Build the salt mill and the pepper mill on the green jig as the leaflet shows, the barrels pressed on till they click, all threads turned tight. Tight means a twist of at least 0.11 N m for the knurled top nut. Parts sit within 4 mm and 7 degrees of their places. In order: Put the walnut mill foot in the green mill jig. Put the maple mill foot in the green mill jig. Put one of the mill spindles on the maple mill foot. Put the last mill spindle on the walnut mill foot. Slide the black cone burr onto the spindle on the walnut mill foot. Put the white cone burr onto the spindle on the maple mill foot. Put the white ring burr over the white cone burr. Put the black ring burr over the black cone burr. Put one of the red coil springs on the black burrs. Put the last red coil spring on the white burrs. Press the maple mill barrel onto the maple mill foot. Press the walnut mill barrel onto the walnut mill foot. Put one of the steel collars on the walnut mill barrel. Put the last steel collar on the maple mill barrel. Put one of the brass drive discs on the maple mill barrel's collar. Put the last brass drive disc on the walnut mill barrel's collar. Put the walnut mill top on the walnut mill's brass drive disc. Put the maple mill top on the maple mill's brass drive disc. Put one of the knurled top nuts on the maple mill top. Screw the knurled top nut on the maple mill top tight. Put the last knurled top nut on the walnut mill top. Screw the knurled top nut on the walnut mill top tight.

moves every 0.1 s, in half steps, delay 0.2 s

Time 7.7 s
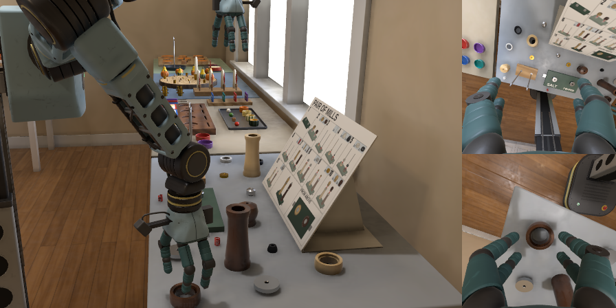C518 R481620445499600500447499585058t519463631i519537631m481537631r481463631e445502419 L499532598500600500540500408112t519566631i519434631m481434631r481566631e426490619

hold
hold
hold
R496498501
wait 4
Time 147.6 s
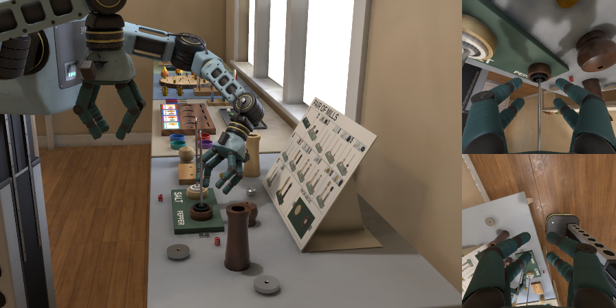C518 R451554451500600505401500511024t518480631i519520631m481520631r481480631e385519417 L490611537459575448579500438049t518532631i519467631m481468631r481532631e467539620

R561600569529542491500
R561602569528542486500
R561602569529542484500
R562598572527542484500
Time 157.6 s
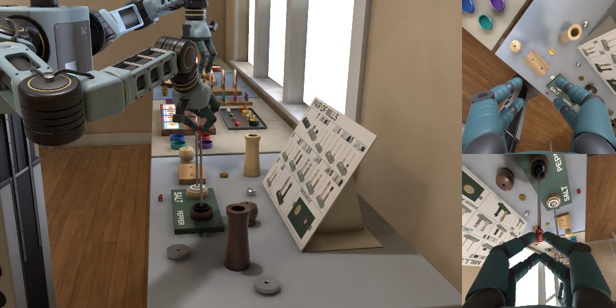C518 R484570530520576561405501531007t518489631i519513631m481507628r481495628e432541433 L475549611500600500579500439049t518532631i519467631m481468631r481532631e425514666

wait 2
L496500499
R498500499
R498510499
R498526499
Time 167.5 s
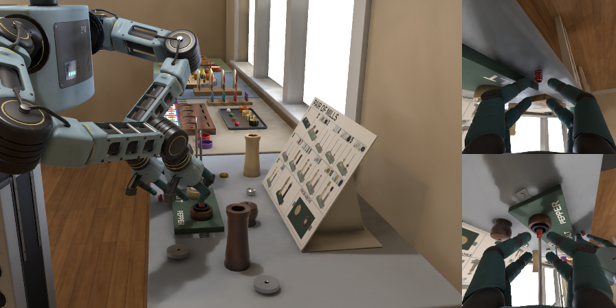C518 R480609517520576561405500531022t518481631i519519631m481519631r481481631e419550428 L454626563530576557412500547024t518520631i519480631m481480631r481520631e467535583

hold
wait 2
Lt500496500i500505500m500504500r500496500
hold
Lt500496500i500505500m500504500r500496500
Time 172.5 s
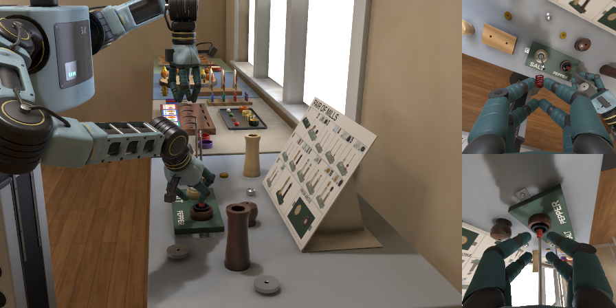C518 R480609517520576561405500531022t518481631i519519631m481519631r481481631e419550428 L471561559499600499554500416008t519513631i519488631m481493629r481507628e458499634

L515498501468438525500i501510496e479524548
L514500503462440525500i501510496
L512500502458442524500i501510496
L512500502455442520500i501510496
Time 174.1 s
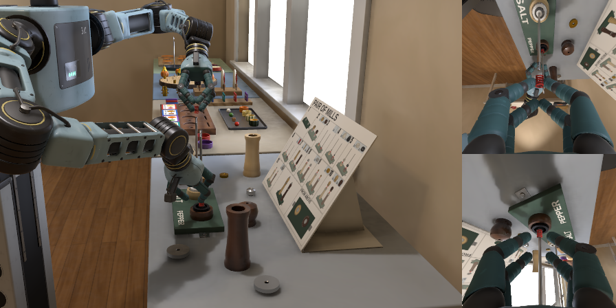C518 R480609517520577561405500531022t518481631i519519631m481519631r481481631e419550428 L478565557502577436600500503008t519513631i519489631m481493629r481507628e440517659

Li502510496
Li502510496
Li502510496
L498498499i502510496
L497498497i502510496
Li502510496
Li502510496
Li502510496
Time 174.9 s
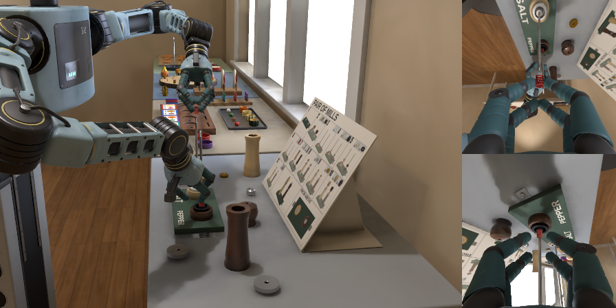C518 R480609517520577561405500531022t518481631i519519631m481519631r481481631e419550428 L478565557502576436600500503008t519513631i519489631m481493629r481507628e440517659

Li502510495
Li502510495
Lt500493497i502512494m500505498r500496498
L497502501t500491497i502514494m500507497r500493497
L497506501i502514494
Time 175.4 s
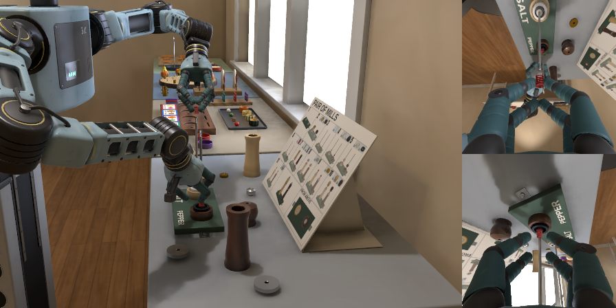C518 R480609517520576561405500531022t518481631i519519631m481519631r481481631e419550428 L478565557502576436600500503008t519513631i519489631m481493629r481507628e440517659

L496508501i502514494
L496510501i502515494
Li502515494
L498506499i502515494
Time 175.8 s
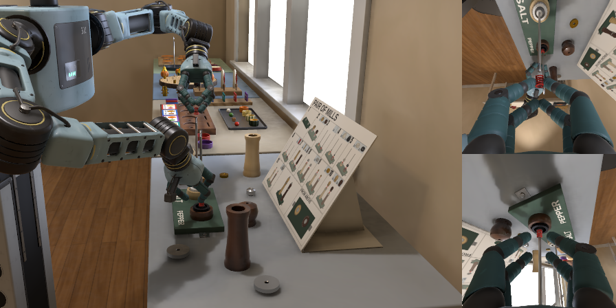C518 R480609517520576561405500531022t518481631i519519631m481519631r481481631e419550428 L478566557502576436600500503008t519512631i519489631m481494628r481506628e440517659

L498506499i502515493
L498506499i502515493
L497506501i502515493
L497504501i503515493
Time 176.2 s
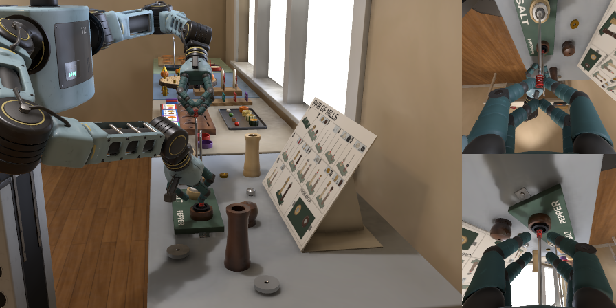C518 R480609517520577561405500531022t518481631i519519631m481519631r481481631e419550428 L478567557502576436600500503007t519513631i519489631m481494628r481506628e440517659

L497506501i503515493
L498508499i503515493
L498510499i503514493
L498510499i503514493
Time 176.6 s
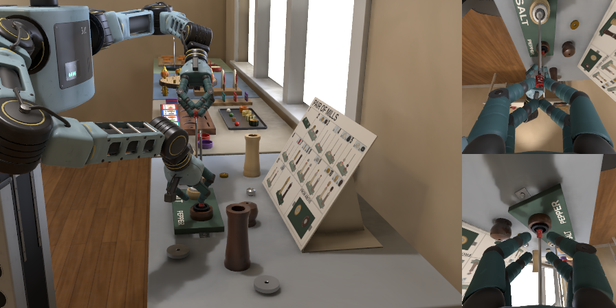C518 R480609517520576561405500531022t518481631i519519631m481519631r481481631e419550428 L478568557502576436600500503007t519513631i519489631m481494628r481506628e440518659

L498508499i503514493
Li503514493
Li503514494
Li503514494
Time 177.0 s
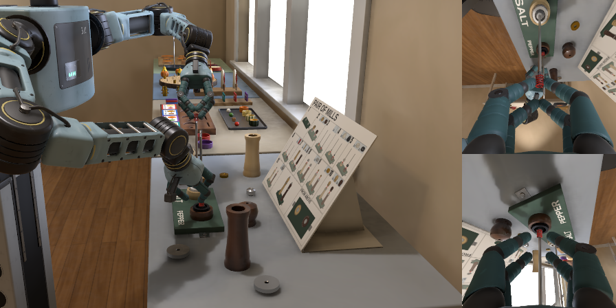C518 R480609517520577561405500531022t518481631i519519631m481519631r481481631e419550428 L478570557502576436600500503007t519513631i519489631m481494628r481506628e441518659

Li503514494
Li503514494
L497506501i503514494
L497516501i503514494
L497538501i503514494
L497560501i503514494e511512491
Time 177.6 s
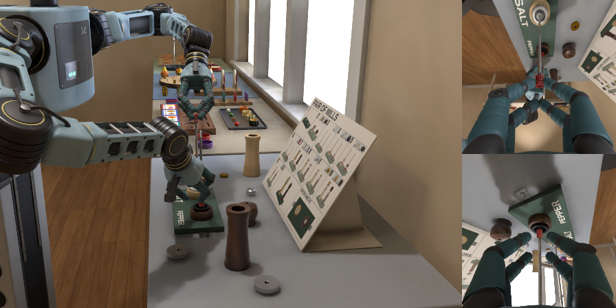C518 R480609517520576561405500531022t518481631i519519631m481519631r481481631e419550428 L478570557502576436600500503008t519513631i519489631m481494628r481506628e441518659

L496580499i503514494e517514489
L498588499t499491496i503514494
L497594501i503514494
L497594501i503514494
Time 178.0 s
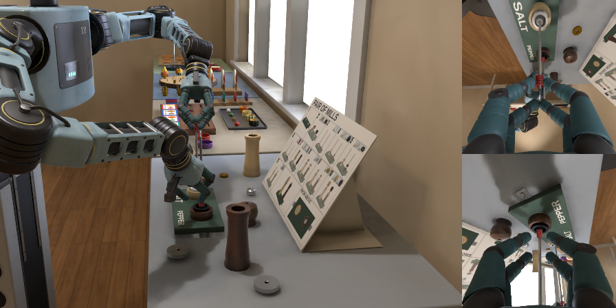C518 R480609517520577561405500531022t518481631i519519631m481519631r481481631e419550428 L478579557502576435600500503008t519513631i519489631m481494628r481506628e442520659

L497594501t500492497i503515493
L496594501i503515493
L497592501i503515493
L497590501i503515493
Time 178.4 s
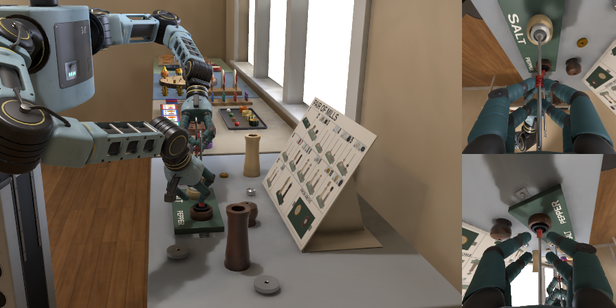C518 R480609517520577561405500531022t518481631i519519631m481519631r481481631e419550428 L478594557502576435600500503007t518512630i519488631m481494628r481506628e445525656

L497578501i503515493
L497564501i503515493
L497546501i503515493
L497530501i503515493
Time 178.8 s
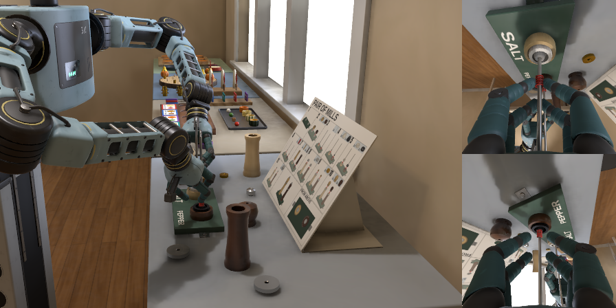C518 R480609517520577561405500531022t518481631i519519631m481519631r481481631e419550428 L478609557502576435600500503007t518512630i519489631m481494628r481506628e448530653

L497516501i503515493
Li503515493
Li503515493
L498500499i503515493
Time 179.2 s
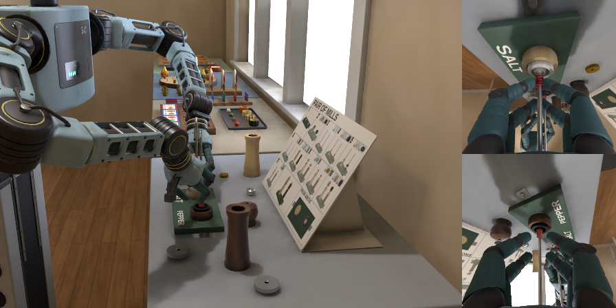C518 R480609517520577561405500531022t518481631i519519631m481519631r481481631e419550428 L478615557502576435600500503007t518512630i519489631m481494628r481506628e449533652

Li503515493
Li503515493
Lt500494498i502511496m500505498r500495498
Lt500498499i501504498m500502499r500498499
Lt500501500i500499500m500499500r500501500
Lt500503500i500497500m500497500r500503500
Lt500505500i500495500m500495500r500505500
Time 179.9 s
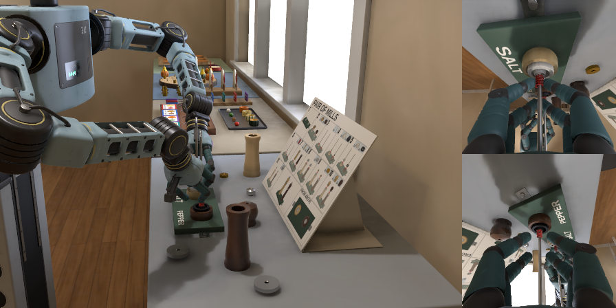C518 R480609517520576561405500531022t518481631i519519631m481519631r481481631e419550428 L478616557502576436600500503009t518513631i519488631m481494628r481507628e450533652

Lt500506500i500494499m500492501r500508501
Lt500503500i500495500m500492502r500508502
Lm500493502r500507502
L497498501t501500500i500499500
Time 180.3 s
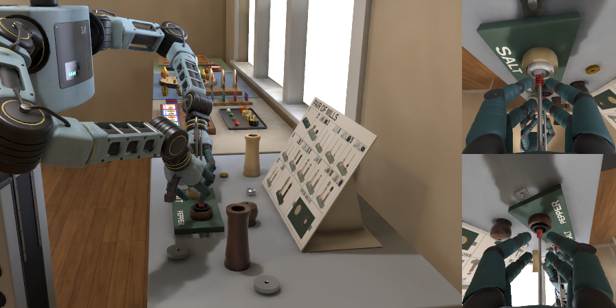C518 R480609517520576561405500531022t518481631i519519631m481519631r481481631e419550428 L478616557502576436600500503020t518519631i519483631m481488629r481513629e450533652

L497492503m500497501r500503501
L497486508
L497478520
L497472533m500499500
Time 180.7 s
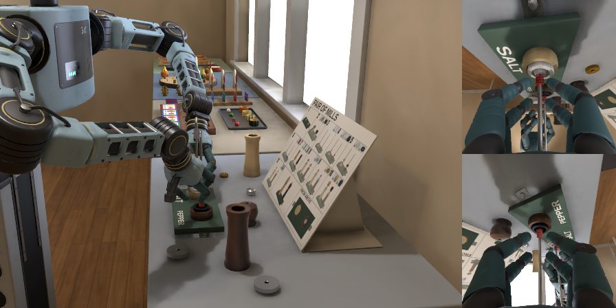C518 R480609517520576561405500531022t518481631i519519631m481519631r481481631e419550428 L478615557502576436600500503022t519519631i519481631m481482631r481518631e449533652

L497470552
L496472562
L497478558
L495484545
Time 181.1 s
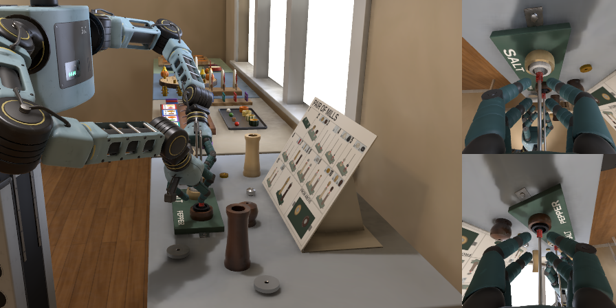C518 R480609517520576561405500531022t518481631i519519631m481519631r481481631e419550428 L478611564503577436600500504022t519519631i519481631m481481631r481518631e443531658

L497492527
hold
hold
hold
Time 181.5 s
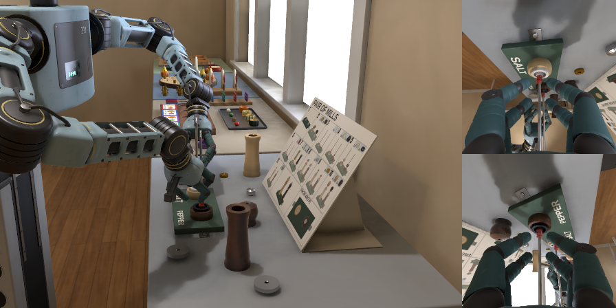C518 R480609517520577561405500531022t518481631i519519631m481519631r481481631e419550428 L477609570502576435600500503022t519519631i519481631m481481631r481518631e438530661

hold
L502496505504500501500t500513500i500488500m500487500r500513500
L510492514508500501500t500516500i500485500m500484500r500516500
L528482531515500501500e504482499
L544472549523500501500e507474498
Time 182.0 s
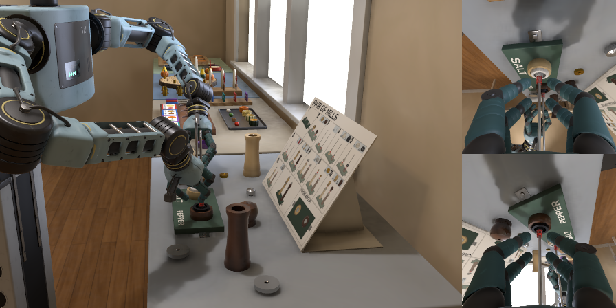C518 R480609517520577561405500531022t518481631i519519631m481519631r481481631e419550428 L478609571502577436600500503033t519525631i519476631m481476631r481524631e438530661

L560464565529500502500
L570458575535500502500i500498500
L576454581540500501500
L577452584542500502500
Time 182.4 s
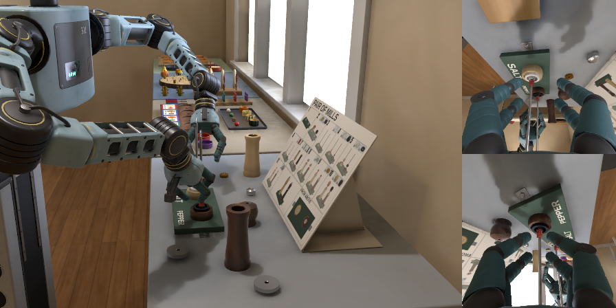C518 R480609517520577561405500531022t518481631i519519631m481519631r481481631e419550428 L484605577502583444600500503052t519534631i519467631m481466631r481534631e438527661

L577452584542500502500
L579452584540500501500
L579452584540500499500
L577454584542500500500
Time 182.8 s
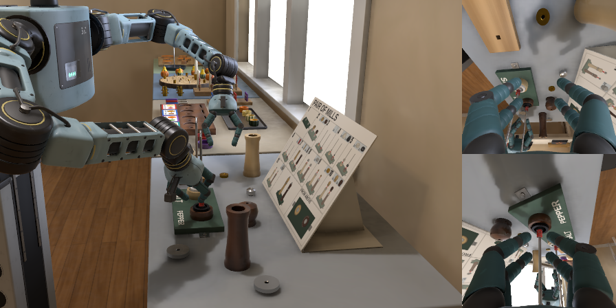C518 R480609517520577561405500531022t518481631i519519631m481519631r481481631e419550428 L498598593500594466600501503053t519535631i519466631m481466631r481534631e442522658

L576458581540500499500e540468463
L570464575538500500500
L557482562532500500500
L539500545523500500500
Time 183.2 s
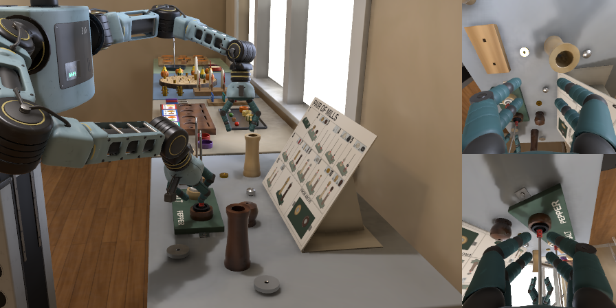C518 R480609517520577561405500531022t518481631i519519631m481519631r481481631e419550428 L511591607500599487600500503053t519535631i519466631m481466631r481534631e448517653

L523510527515500499500
L511514512
hold
hold
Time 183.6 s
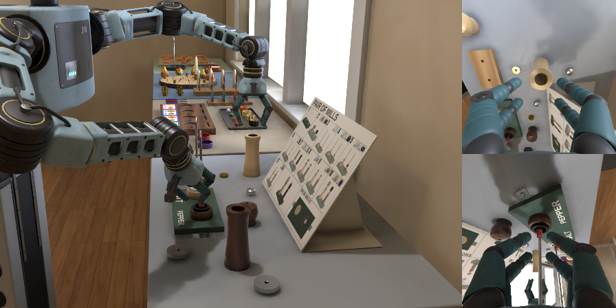C518 R480609517520577561405500531022t518481631i519519631m481519631r481481631e419550428 L517590614499600499600501503053t519535631i519466631m481466631r481534631e451516650

hold
L498500499500500500500
hold
hold
L498504499
